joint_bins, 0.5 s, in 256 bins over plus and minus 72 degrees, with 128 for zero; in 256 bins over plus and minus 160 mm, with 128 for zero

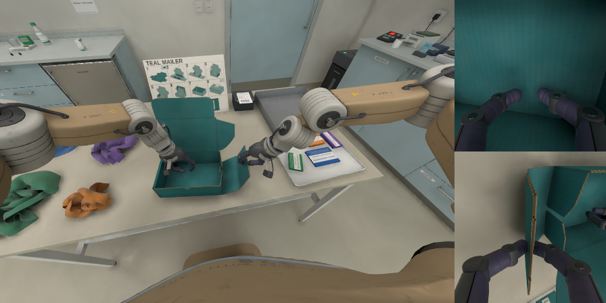R joints 95 39 -105 119 -50 -17 85, 406 -134 102, 31 39 -87, 11 89 44, 0, tips 0 -10 144, 0 6 143. L joints 91 8 -116 67 -53 13 59, 469 96 21, 4 -22 -98, 8 97 -21, 18, tips 0 16 145, 0 -18 146. Torso joints 496. Base. Head -10 50. Camera 95 -15 561, 63 -11 -77, -17 -99 0

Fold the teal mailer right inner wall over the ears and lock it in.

145 79 132 99 99 148 155 0 128 130 127 128 126 127 129 128 128 129 127 128 128 72 128 128 128 128 128 128 125 128 128 128 128 128
